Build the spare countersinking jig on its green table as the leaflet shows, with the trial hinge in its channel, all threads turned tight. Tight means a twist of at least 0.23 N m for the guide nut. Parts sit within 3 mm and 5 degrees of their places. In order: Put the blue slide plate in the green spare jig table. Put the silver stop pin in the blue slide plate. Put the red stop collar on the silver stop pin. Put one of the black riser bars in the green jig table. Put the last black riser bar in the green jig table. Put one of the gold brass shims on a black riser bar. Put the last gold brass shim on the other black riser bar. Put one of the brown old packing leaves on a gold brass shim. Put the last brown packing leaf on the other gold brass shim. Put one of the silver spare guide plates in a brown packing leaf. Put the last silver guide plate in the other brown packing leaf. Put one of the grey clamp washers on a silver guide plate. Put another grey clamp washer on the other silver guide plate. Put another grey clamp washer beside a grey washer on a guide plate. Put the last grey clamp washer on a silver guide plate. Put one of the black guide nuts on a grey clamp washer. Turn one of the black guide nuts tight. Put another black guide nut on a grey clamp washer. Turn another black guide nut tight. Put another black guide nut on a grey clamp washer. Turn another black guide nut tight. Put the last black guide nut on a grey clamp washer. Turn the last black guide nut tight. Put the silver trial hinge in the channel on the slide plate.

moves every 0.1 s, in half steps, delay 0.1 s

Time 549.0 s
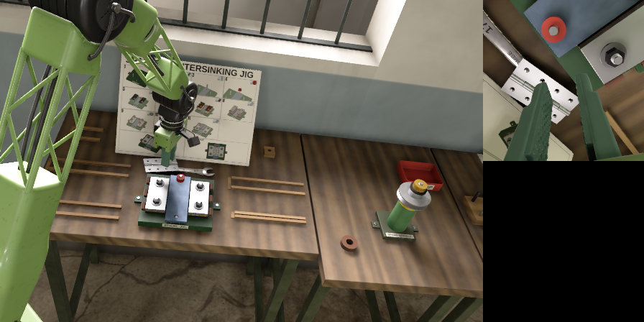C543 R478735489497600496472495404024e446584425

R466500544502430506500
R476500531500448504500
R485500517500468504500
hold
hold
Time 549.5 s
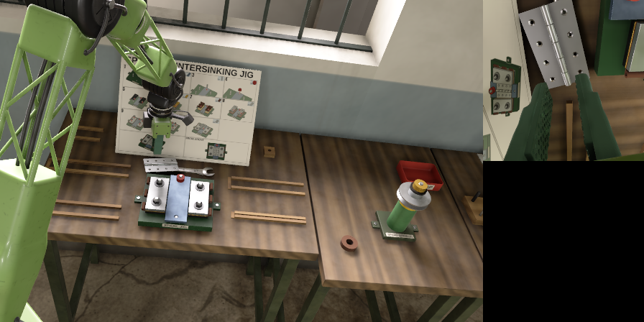C543 R469735500495600494526495404024e442587432

hold
R502502500500500500492
R508514502
R514530503
R518546503
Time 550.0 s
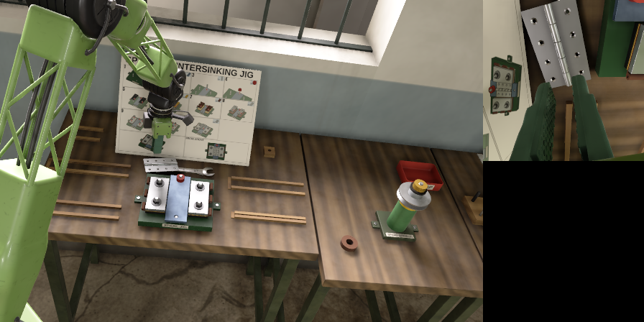C543 R470737500495600494527496404016e443587433

R520554503502500500500
R514552501
R506540500
R500524498
R500516500
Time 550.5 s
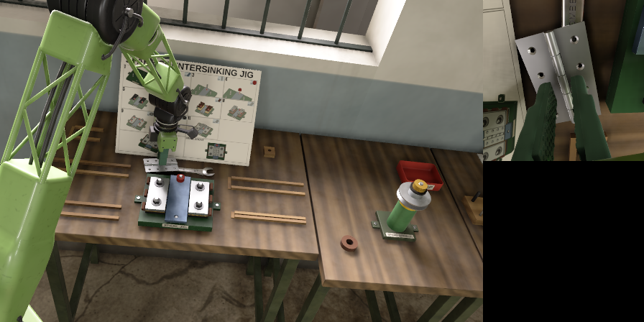C543 R474749500494600495527496404016e449593440

R500510500
R500508500
hold
hold
R498502498500500500492
R498502498500500500492
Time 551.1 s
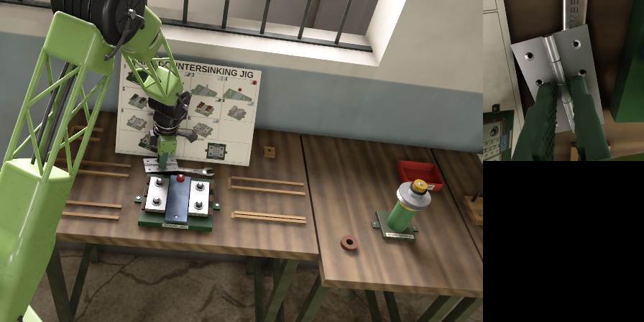C543 R474752500495600495527496404016e449595442

R500502500500500500492
R500500500500500500492
R500500500
hold
hold
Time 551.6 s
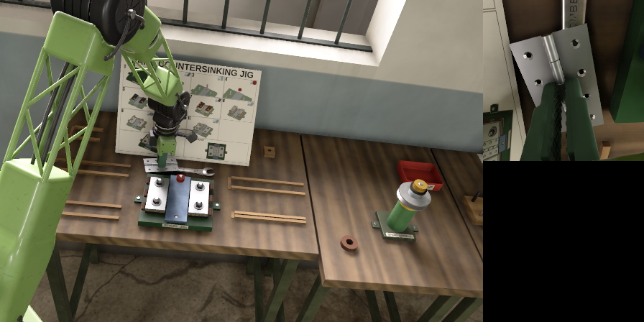C543 R474752500495600495527496404007e449595442

hold
R500490500
R500474500
R502452500
R502432500
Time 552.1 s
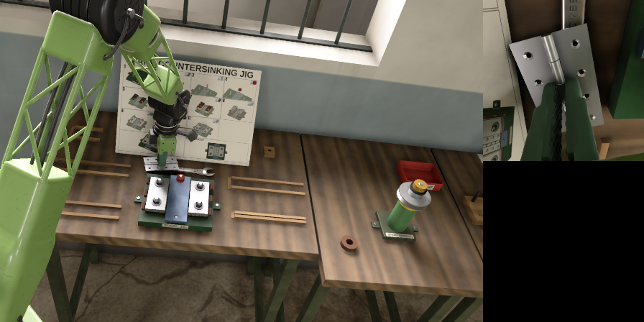C543 R474749500495600495527496404007e448594440

R501430482500492500500
R499444456500480502500
R504466436502462502500
R512482429504444500500
R522492427506432500500
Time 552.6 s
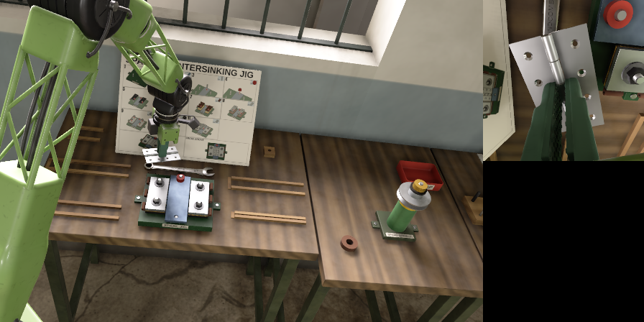C543 R474735492495600495541498409007e445584427

R532498428506430500500
R538500432504430500500
R542500437502430498500
R543502445504430498500
R539502452504430498500
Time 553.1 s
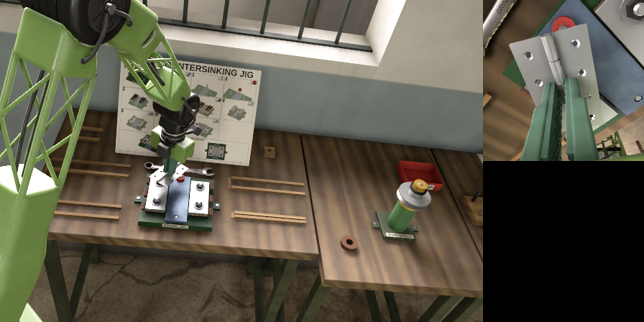C543 R483734474498600498588501452007e448579415

R532506464502438498500
R519512477502452498500
R509512489502470498500
R504504498500486498500
hold
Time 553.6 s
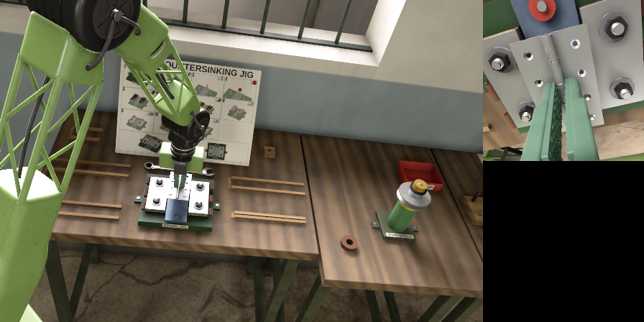C543 R490736465500600500600500500007e451579411

hold
hold
R500518498
R500536498
R500540498
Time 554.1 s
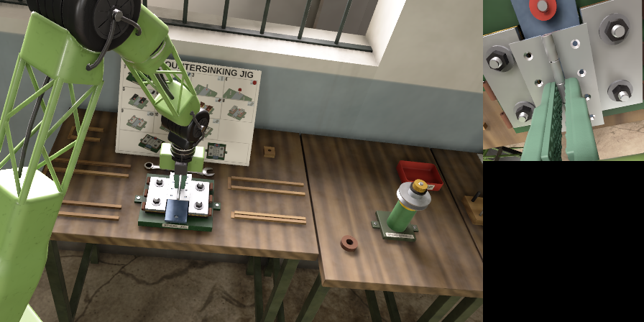C543 R490737465500600500600500501007e452579412

R500530498
R500522500
R500516500
R500510500
R500510500
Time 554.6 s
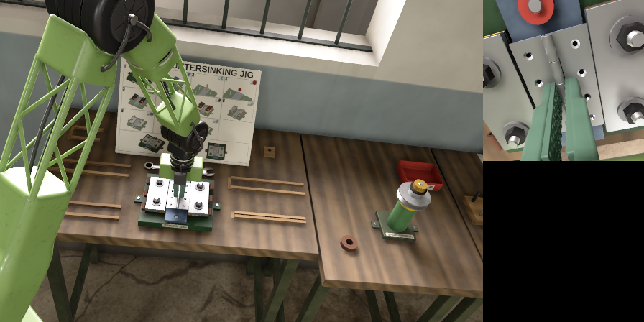C543 R490746465500600500600500501007e456583417

R500510500
R500508498
R500506500
R500504500
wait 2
R500504500500500500510
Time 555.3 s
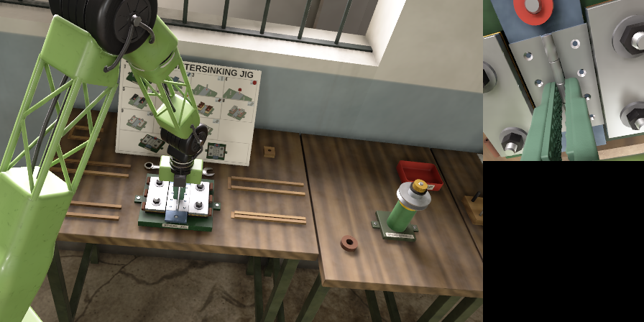C543 R490747465500600500600500501007e457584418

R500504500500500500506
hold
hold
R500494500
R500476500
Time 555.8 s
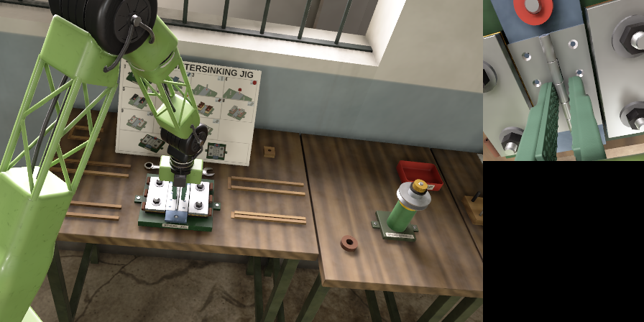C543 R490747465500600500600500501013e457584418

R500446496
R500418492
R501404476
R499406454
R498416438
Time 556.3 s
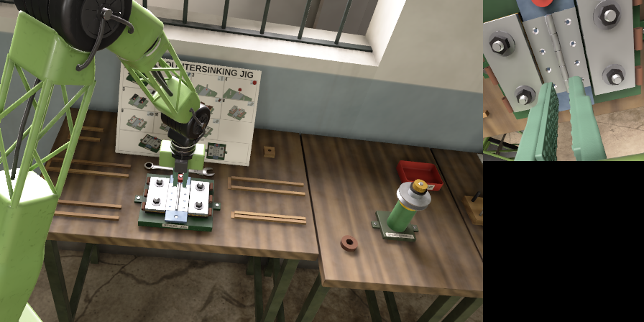C543 R490729461500600500600500501013e449576406

R498428432
R501446440
R500462458
R501478478
hold
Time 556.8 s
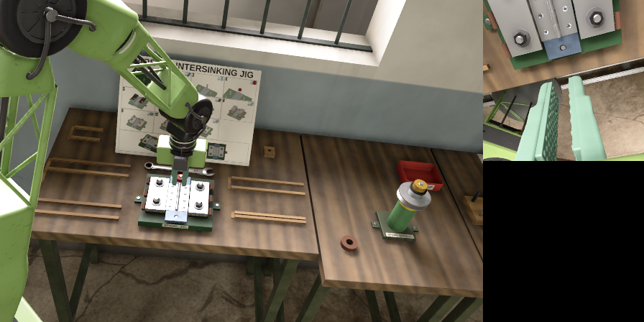C543 R490714447500600500600500501013e438568386

hold
R500502500
hold
R500500500500500500540
R500500500500500500540
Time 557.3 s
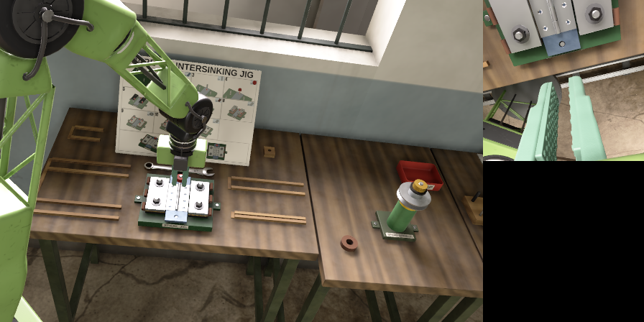C543 R490713446500600500600500501013e438567385

R500500500500500500540
R500500500500500500540
R500500500500500500540
R500500500500500500540
R500500500500500500538
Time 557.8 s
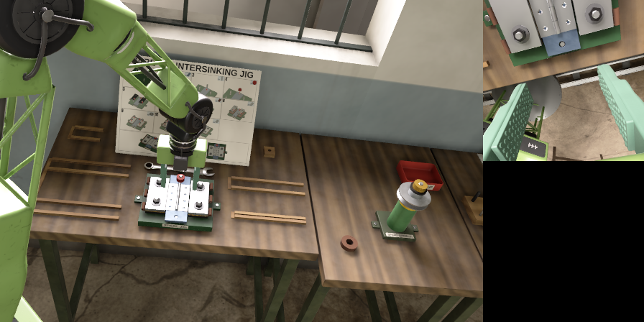C543 R490713446500600500600500501073e438567385

hold
hold
hold
hold
hold
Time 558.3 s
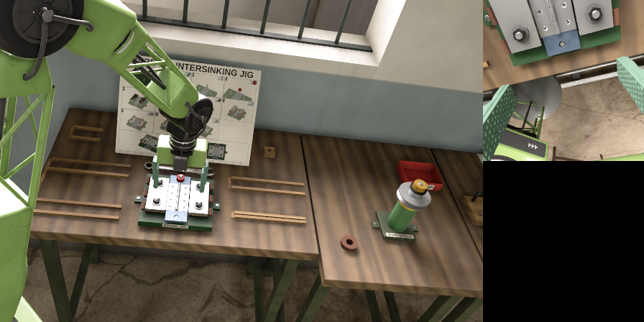C543 R490713446500600500600500501104e438567385

hold
hold
hold
hold
hold
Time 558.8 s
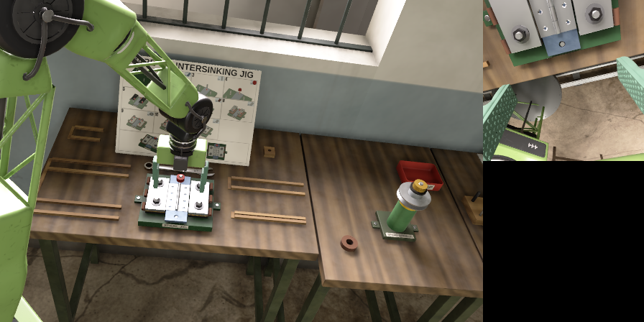C543 R490713446500600500600500501104e438567385

done
